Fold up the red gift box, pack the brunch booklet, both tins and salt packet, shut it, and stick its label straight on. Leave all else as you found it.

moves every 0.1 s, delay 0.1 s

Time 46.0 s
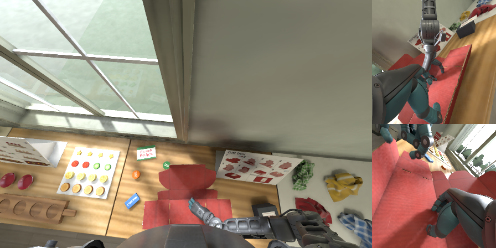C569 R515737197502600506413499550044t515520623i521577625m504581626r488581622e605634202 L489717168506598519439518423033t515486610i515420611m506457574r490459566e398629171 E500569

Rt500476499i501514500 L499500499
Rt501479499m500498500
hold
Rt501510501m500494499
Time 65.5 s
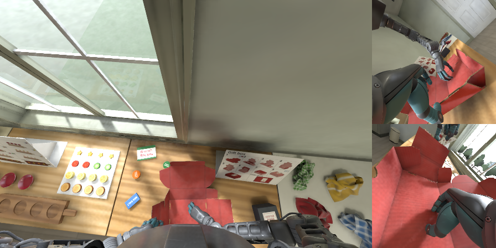C569 R514737192502600504413500549040t518522623i520573624m504580625r488581621e605634200 L455700188529589534407534490033t516487609i515420611m506457574r490460566e362599198 E500569

Rt493481501i501503501 L492488500500500500500
Rt493480501i501505501
Rt492479501i501507501
Rt492477500i501509501
Rt491476500i501510501
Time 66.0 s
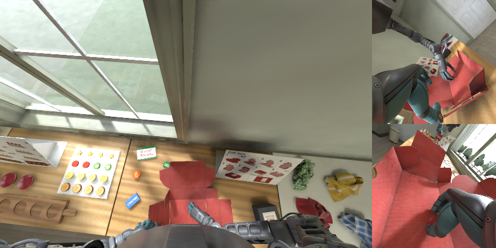C569 R514737192502600504413500549041t517521624i521574625m504580625r488581621e605634199 L452697188529589534407534490033t516487609i515420611m506457574r490460566e360595199 E500569

Rt491475500i501510501
Rt492476499i501511501 L502501500
Rt494478499i501510501
Ri501510501
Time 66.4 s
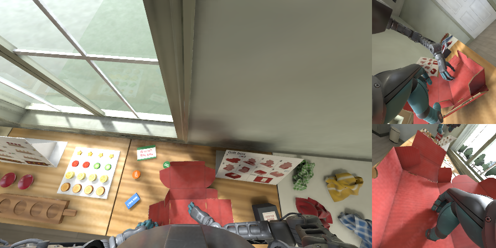C569 R515737192503600504413500549054t512510624i521577625m504580625r488581621e605634199 L453697188529589534407534490033t516487609i515420611m506457574r490460566e360596198 E500569

Rt501496499i500509501
Rt505513501
Rt506517501i499507501
Rt508519501 Lt500502503i499497504
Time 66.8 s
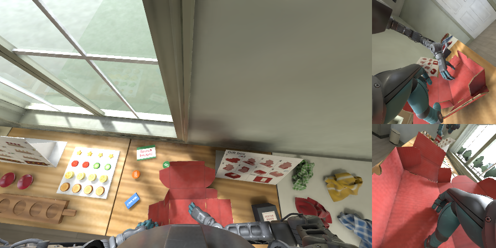C568 R519738192501600505412498548068t509498623i522583625m504580625r488581621e608635201 L456698189529589534407534489033t516487609i515420611m506457574r490460566e363597198 E500569

Rt508520500 Lt502508510i499489511
Rt508520500i499502501 Lt499516514i499480513
Rt508521499i499501501 Lt499521509i501483508
Rt508520499i499500501 Lt501516503i502488501
